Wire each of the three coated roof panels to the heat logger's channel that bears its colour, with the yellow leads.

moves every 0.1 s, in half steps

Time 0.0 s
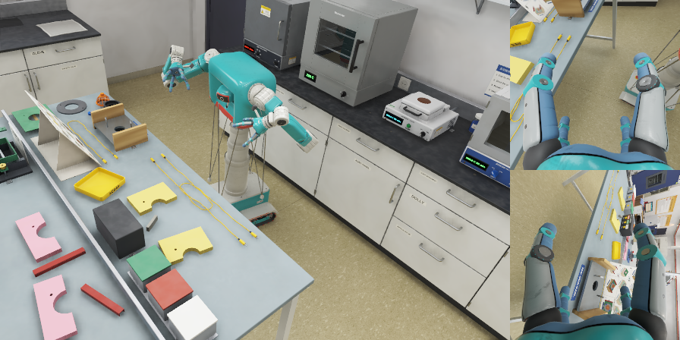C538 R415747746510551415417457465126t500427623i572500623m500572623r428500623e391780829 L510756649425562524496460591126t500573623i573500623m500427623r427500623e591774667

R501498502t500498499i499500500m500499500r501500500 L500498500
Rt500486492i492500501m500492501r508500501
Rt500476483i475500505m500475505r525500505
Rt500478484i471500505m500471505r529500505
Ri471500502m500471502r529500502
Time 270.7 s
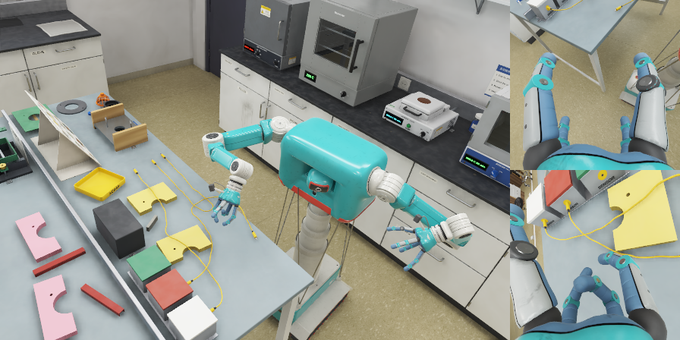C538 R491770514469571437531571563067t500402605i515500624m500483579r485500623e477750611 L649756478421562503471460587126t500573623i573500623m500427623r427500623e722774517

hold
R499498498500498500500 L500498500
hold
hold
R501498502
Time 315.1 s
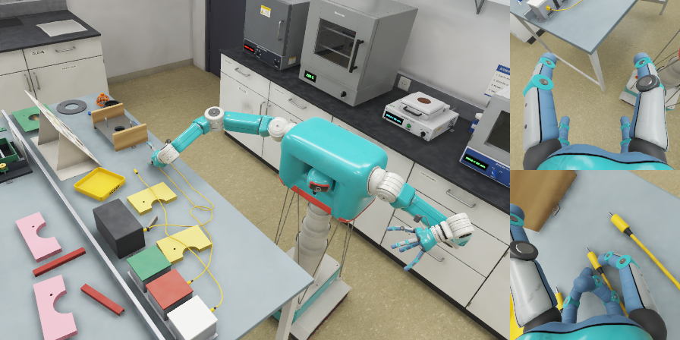C538 R402798636454568557543573447067t500402605i515500623m500483579r485500623e474746658 L649756478421562503471460587126t500573623i573500623m500427623r427500623e722774518

R497510505
R498506504
R500502503
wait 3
R500500503
R500498503
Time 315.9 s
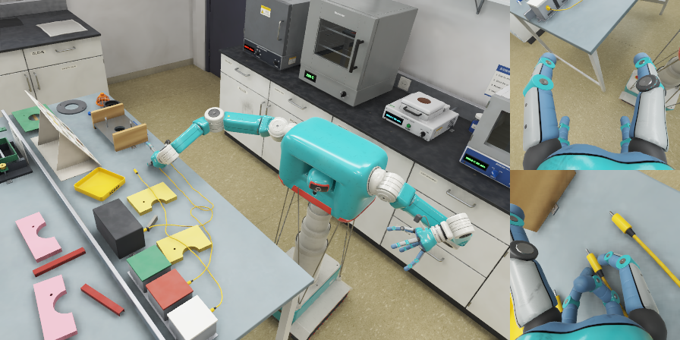C538 R401799637454568557543573447067t500402605i515500623m500483579r486500623e474746658 L649756478421562503471460587126t500573623i573500623m500427623r427500623e722774518

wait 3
Ri498500500r502500500
hold
Ri498500500
Ri498500500r502500500
Ri498500500r502500500
Ri498500500r502500500
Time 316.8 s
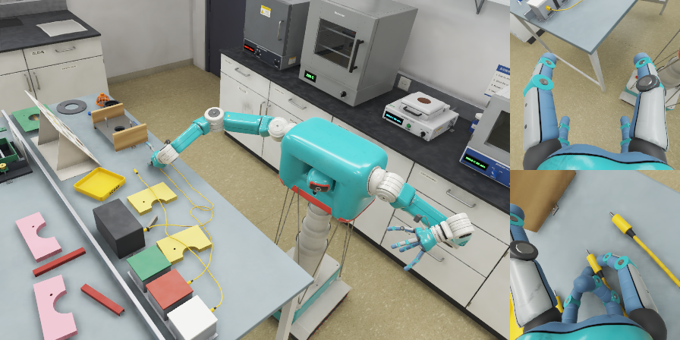C538 R401799637454568557543573447067t500402605i512500623m500483579r488500623e474746658 L649756478421562503471460587126t500573623i573500623m500427623r427500623e722774518

Ri498500500r502500500
Ri498500500r502500500
Ri498500500r502500500
Ri498500500
Rr502500500
Ri498500500
hold
R500496500i497500500
R500492500i497500499
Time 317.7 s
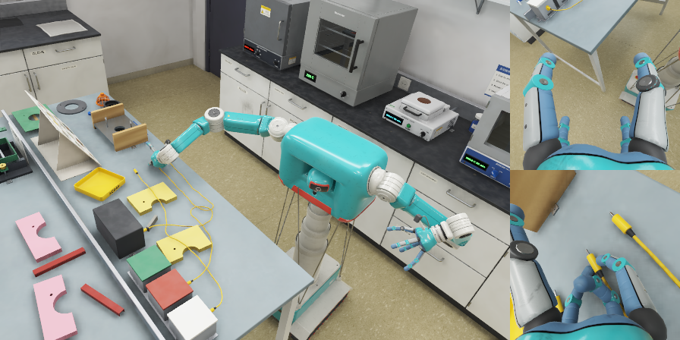C538 R401799637454568557543573447067t500402605i511500625m500483579r489500624e474746658 L649756478421562503471460587126t500573623i573500623m500427623r427500623e722774518

R500488500i495500498
R502484496
R509488488500490500500i495500498
R515492480500478500500
R517494479500472500500r503500500
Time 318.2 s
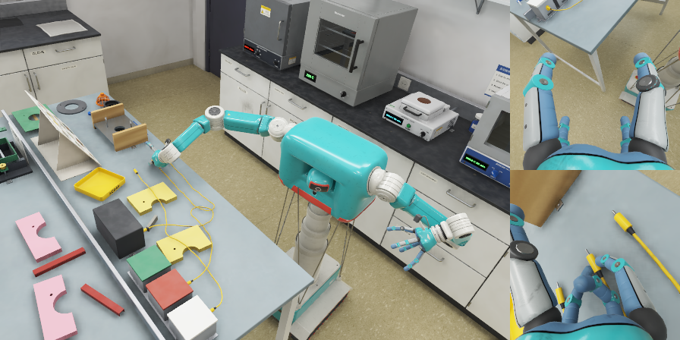C538 R403797634450568553547573451067t500402605i510500624m500483579r488500625e475744660 L649756478421562503471460587126t500573623i573500623m500427623r427500623e722774518

R517494479497468500500i496500498
R515496480499466498500
R512496483499466498500
R510496484500466500500
R509496485500468500500
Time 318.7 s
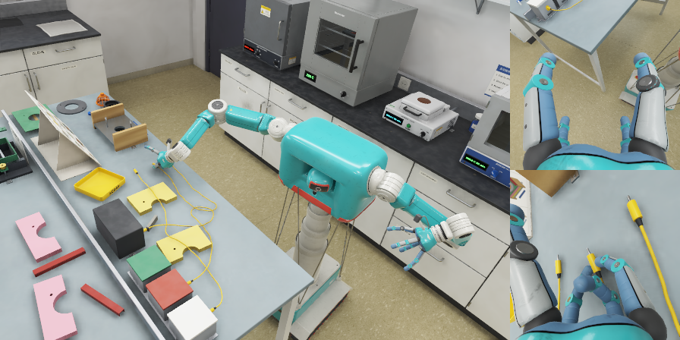C538 R406796628436568535560573467067t500402605i509500624m500483579r487500626e478740669 L649756478421562503471460587126t500573623i573500623m500427623r427500623e722774518

R505498491499480498500
hold
hold
R500498500500500500500
R502496499500498500500
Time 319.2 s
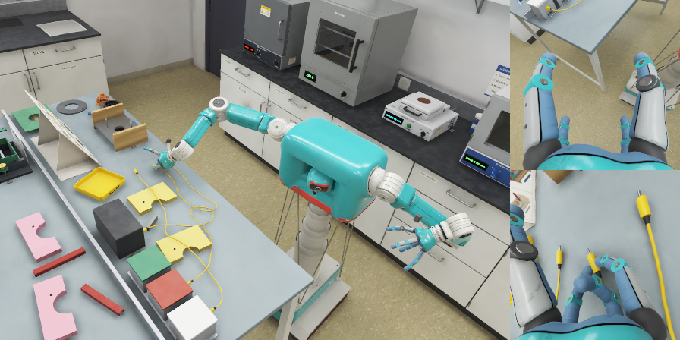C538 R406796627434569529563572472067t500402605i509500624m500483579r487500626e479739671 L649756478421562503471460587126t500573623i573500623m500427623r427500623e722774518

R504496492500486500500
R506496488500472500500
R506496485500466500500
R505496483500466500500
R504498482500466500500
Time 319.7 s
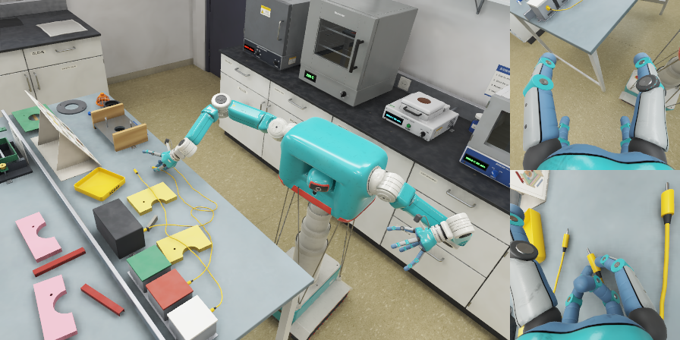C538 R407796622428569511568573490067t500402605i509500624m500483579r487500626e481736675 L649756478421562503471460587126t500573623i573500623m500427623r427500623e722774518

R502498483499466498500
R500496484499466498500
R499496483499466498500
R497496480500466500500
R494498479500466500500
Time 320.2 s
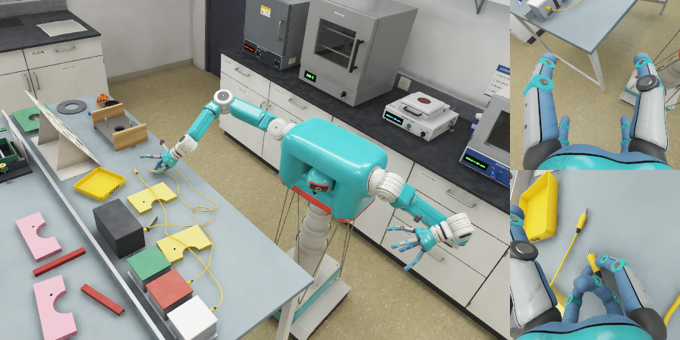C538 R407795617429569489568572512067t500402605i509500624m500483579r487500626e483732679 L649756478421562503471460587126t500573623i573500623m500427623r427500623e722774518

R491498479499466498500
R486496475499468498500
R473494468500478500500
R463496463500490500500e481520469
R463496468e480518465
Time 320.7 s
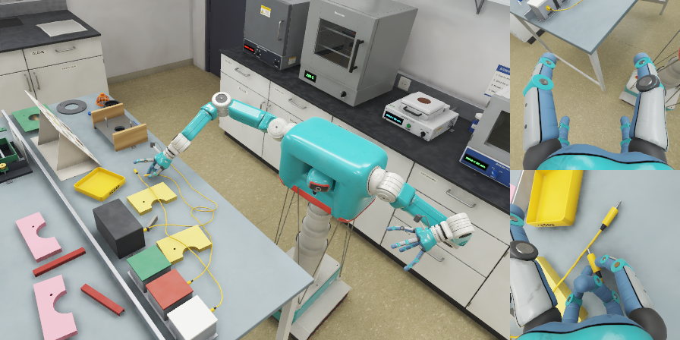C538 R401795610433570475565572525067t500402605i509500624m500483579r487500626e481734676 L649756478421562503471460587126t500573623i573500623m500427623r427500623e722774518

R470496481
R484496492
hold
R500498500
hold
hold
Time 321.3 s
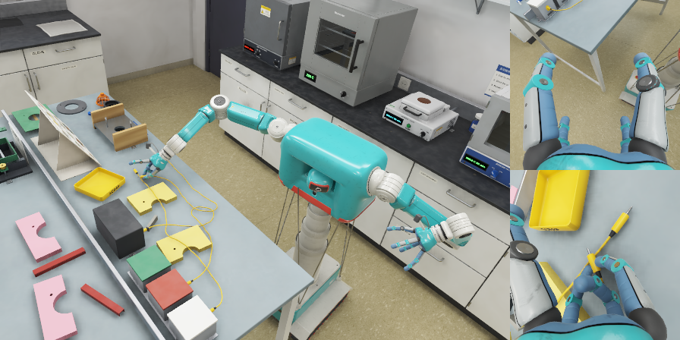C538 R397795607433569475565572525067t500402605i509500624m500483579r487500626e479736672 L649756478421562503471460587126t500573623i573500623m500427623r427500623e722774517

hold
R501498494500486500500
R499498486499474498500
R490498485499476498500
R483500485500484500500
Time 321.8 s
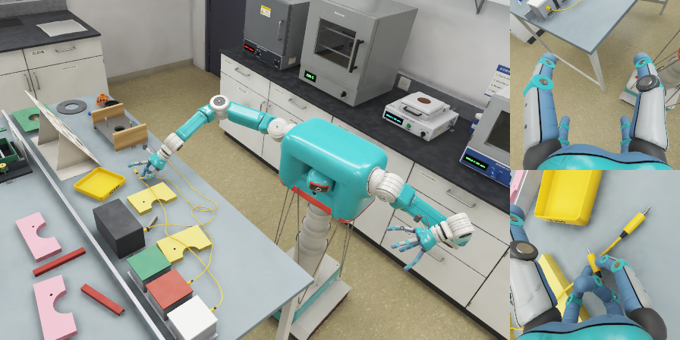C538 R395795604437570465561572534067t500402605i509500624m500483579r487500626e479737671 L649756478421562503471460587126t500573623i573500623m500427623r427500623e722774517

R484504490500496500500
R488508494498508501500
R494508499498514501500
R498508501500514500500
hold
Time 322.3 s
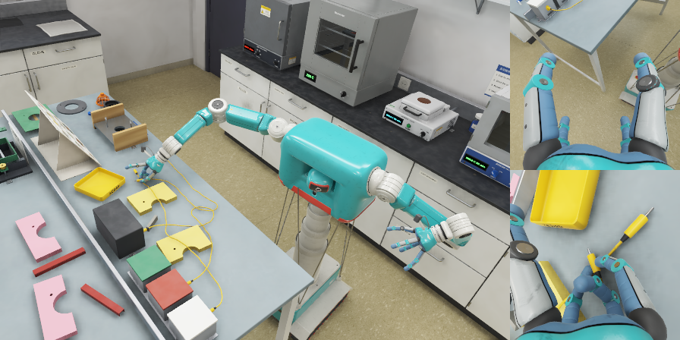C538 R393797603435569469563572529067t500402605i509500624m500483579r487500626e478739668 L649756478421562503471460587126t500573623i573500623m500427623r427500623e722774517

R500500500
hold
hold
hold
hold
R501500502
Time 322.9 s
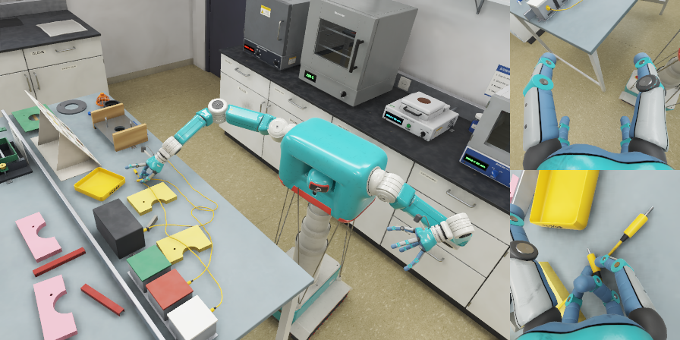C538 R393797603435569469563572529067t500402605i509500624m500483579r487500626e477740668 L649756478421562503471460587126t500573623i573500623m500427623r427500623e722774517

hold
hold
R500500500
hold
Ri502500500r498500500
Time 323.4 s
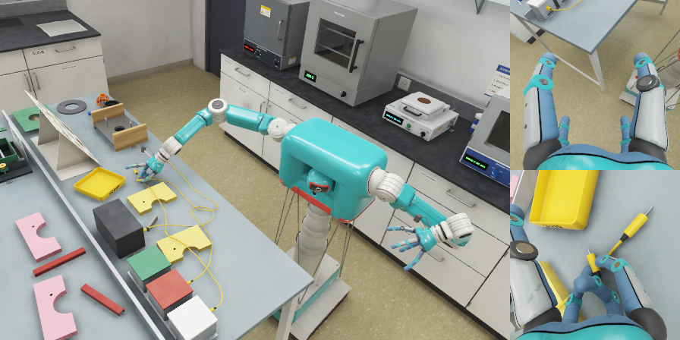C538 R393798603435569469563572529067t500402605i509500624m500483579r487500626e477740668 L649756478421562503471460587126t500573623i573500623m500427623r427500623e722774517

hold
Ri502500500r498500500
Ri502500500r498500500
Rr498500500
Ri502500500r498500500
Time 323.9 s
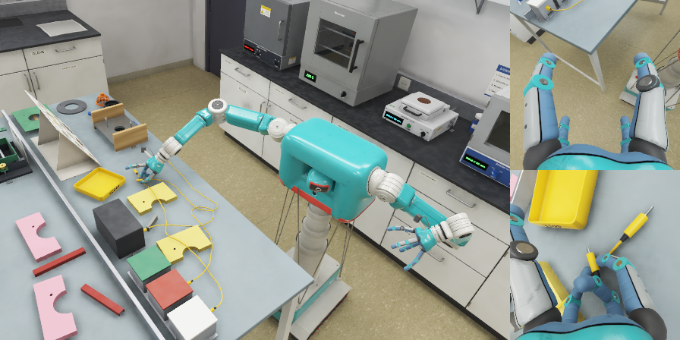C538 R393798603435569469563572529067t500402605i511500623m500483579r485500626e477740668 L649756478421562503471460587126t500573623i573500623m500427623r427500623e722774517

Ri502500500r498500500
Ri502500500r498500500
Ri502500500r498500500
Ri502500500r498500500
Ri502500500
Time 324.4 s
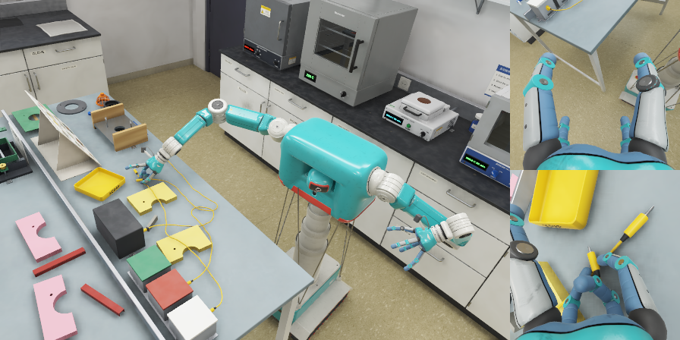C538 R393798603435569469563572529067t500402605i513500623m500483579r483500625e477740668 L649756478421562503471460587126t500573623i573500623m500427623r427500623e722774517

hold
Rr500500499
hold
hold
Rr501500499
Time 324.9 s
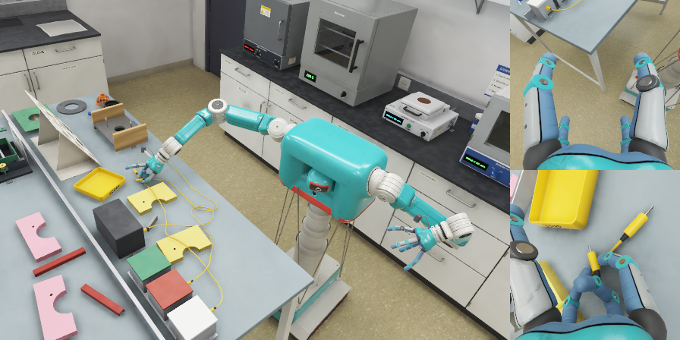C538 R393798603435569469563572529067t500402605i514500623m500483579r483500625e477740668 L649756478421562503471460587126t500573623i573500623m500427623r427500623e722774517

Rr502500499
R504498502502504499500r502500499
R508496501503508495500
R511496501505512491500
R513496500504514489500
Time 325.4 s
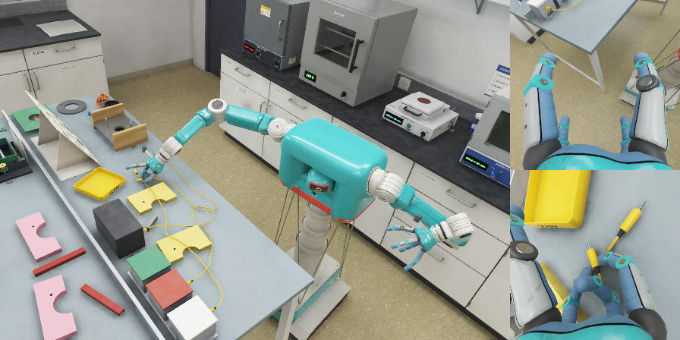C538 R395798603436573476568568527067t500402605i515500623m500483579r485500624e477739667 L649756478421562503471460587126t500573623i573500623m500427623r427500623e722774517

R510498500503512490500
R506498501
hold
hold
hold
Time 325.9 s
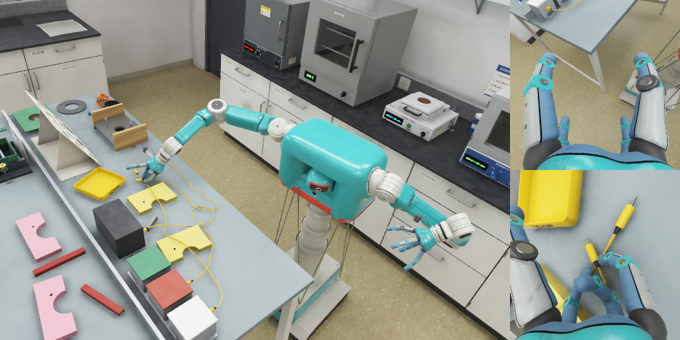C538 R396798603438575479571566524067t500402605i515500623m500483579r485500624e477739666 L649756478421562503471460587126t500573623i573500623m500427623r427500623e722774517

hold
hold
hold
hold
hold
hold
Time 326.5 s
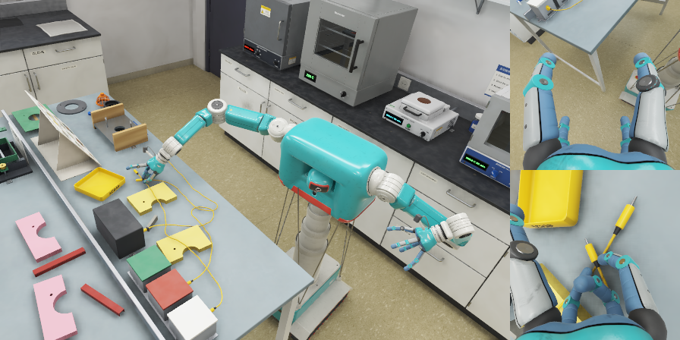C538 R396798603438575479571566524067t500402605i515500623m500483579r485500624e477739666 L649756478421562503471460587126t500573623i573500623m500427623r427500623e722774517

R500492503499506506500
R498488504497510510500
R487490500496512511500
R478496497496510511500
R479504496
